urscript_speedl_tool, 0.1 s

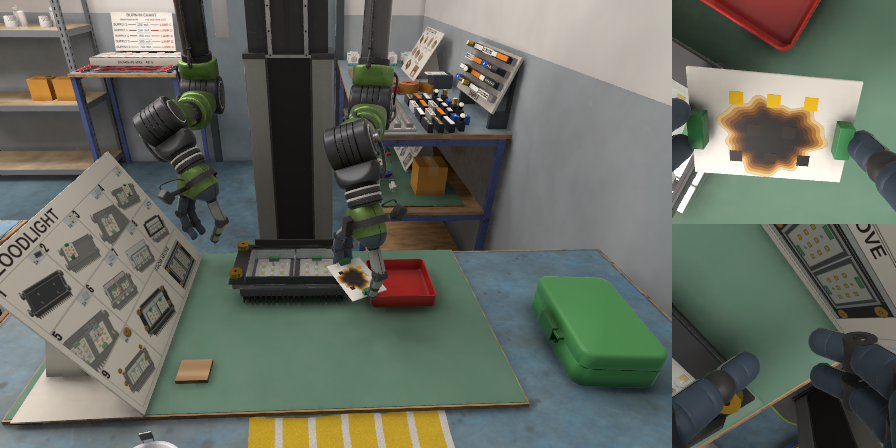R -267 469 771, 0 100 1, -88 -1 48, 29, tips 0 -23 145, 12 23 147, -12 23 147. L 47 472 636, -6 99 10, 47 11 -88, 91, tips 0 46 146, 12 -62 146, -12 -61 146. Base. Camera 1347, 1 50 87, 100 -1 0

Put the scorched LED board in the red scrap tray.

speedl(in_tool([0.000, 0.000, 0.000, 0.00, 0.00, 0.00]), a=5) # right
rq_move(196) # right
set_thumb([0.000, 0.000, 0.000]) # right
set_index([0.000, 0.000, 0.000]) # right
set_middle([0.000, 0.000, 0.000]) # right
speedl(in_tool([0.213, -0.027, 0.026, 0.18, -0.04, -0.52]), a=5) # left
rq_move(102) # left
set_thumb([0.000, 0.000, 0.000]) # left
set_index([0.000, 0.000, 0.000]) # left
set_middle([0.000, 0.000, 0.000]) # left
set_base([0.000, 0.000, 0.00])
